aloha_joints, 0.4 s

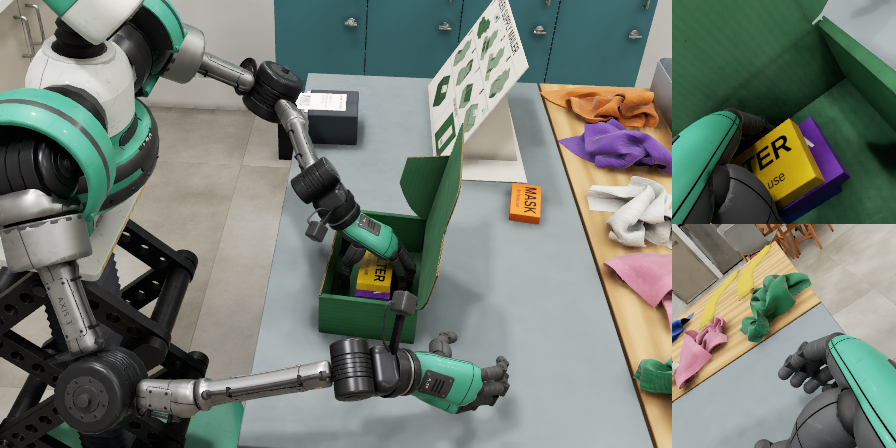R joints 26 31 -4 90 63 -46 52, 643 -246 914, 36 85 -38, 88 -44 -16, 60, tips 15 10 124, 21 84 126, 4 85 125, -12 85 122, -27 87 109. L joints 63 26 -77 105 24 -81 72, 497 -8 816, 1 -1 -100, -100 7 -1, 82, tips 14 3 124, 21 -95 125, 4 -94 124, -13 -96 122, -28 -96 107. Torso joints 234. Base. Camera 498 -1046 1719, -5 80 -60, 100 8 2
[1.104, 0.461, -1.349, 1.834, 0.421, -1.410, 1.253, 0.86, 0.014, 0.003, 0.124, 0.021, -0.095, 0.125, 0.004, -0.094, 0.124, -0.013, -0.096, 0.122, -0.028, -0.096, 0.107, 0.457, 0.547, -0.065, 1.568, 1.095, -0.810, 0.902, 0.62, 0.015, 0.010, 0.124, 0.021, 0.084, 0.126, 0.004, 0.085, 0.125, -0.012, 0.085, 0.122, -0.027, 0.087, 0.109, 0.234, 0.000, 0.000, 0.000]

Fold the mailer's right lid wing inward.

[1.094, 0.459, -1.357, 1.814, 0.425, -1.393, 1.249, 0.84, 0.017, -0.001, 0.125, 0.021, -0.095, 0.125, 0.006, -0.097, 0.127, -0.013, -0.096, 0.122, -0.027, -0.097, 0.106, 0.379, 0.427, -0.109, 1.711, 0.761, -0.755, 1.159, 0.63, 0.015, 0.009, 0.124, 0.021, 0.085, 0.126, 0.004, 0.085, 0.125, -0.012, 0.085, 0.122, -0.027, 0.087, 0.109, 0.234, 0.000, 0.000, 0.000]
